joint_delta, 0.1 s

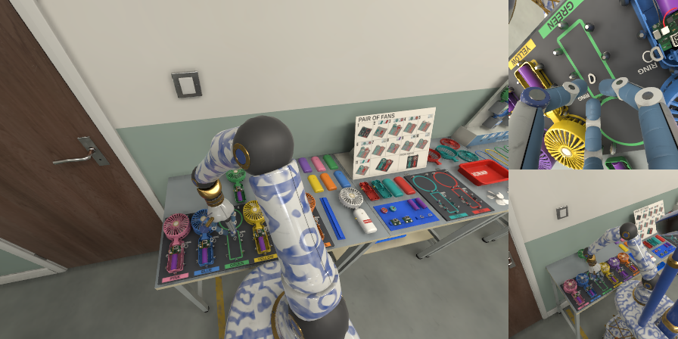R joints -18 31 12 113 -10 57 11, 380 152 56, -28 -20 -94, 85 40 -34, 16, tips 0 -16 147, 14 8 146, -14 8 147. Torso joints 504. Base. Camera 41 135 731, 67 -14 -73, -20 -98 0

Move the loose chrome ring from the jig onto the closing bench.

R489505510497464508455501t500500500i501500500m500500500 B500500500
